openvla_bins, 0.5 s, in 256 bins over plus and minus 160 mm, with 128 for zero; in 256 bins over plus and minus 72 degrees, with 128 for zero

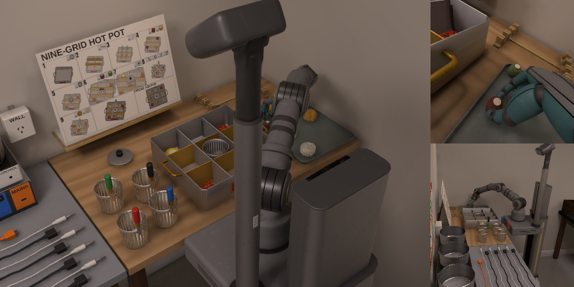R 179 -71 1811, -17 94 30, -62 -34 71, 13, tips 13 21 105, 13 56 105, 5 36 61. Base. Camera 1109, -3 -78 -62

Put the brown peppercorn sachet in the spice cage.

110 90 78 128 128 128 0 128 130 127 128 126 128 128 128 126 128 128 128
